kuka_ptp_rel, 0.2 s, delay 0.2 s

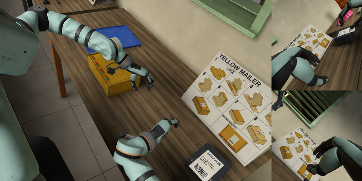R joints 55 52 -66 129 9 -102 121, 530 -130 178, 74 0 -67, 67 -1 74, 28, tips 13 19 104, 17 59 105, 3 59 105. L joints 86 62 -79 102 86 -31 35, 568 74 184, 9 -29 -95, -72 64 -27, 38, tips 13 -14 104, 18 -65 106, 3 -64 105. Torso joints 219. Base. Camera 119 -352 776, 49 51 -70, 79 -60 12

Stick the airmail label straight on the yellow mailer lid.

R: PTP_REL {A1 0.08, A2 -0.21, A3 -0.01, A4 -0.13, A5 0.07, A6 -0.10, A7 -0.09}
R: GRIP(28.0)
L: PTP_REL {A1 -0.09, A2 0.10, A3 0.00, A4 -0.07, A5 0.26, A6 0.15, A7 -0.38}
L: GRIP(38.3)
SET_base({forward -1.1, left -8.4, turn_left 0.22})
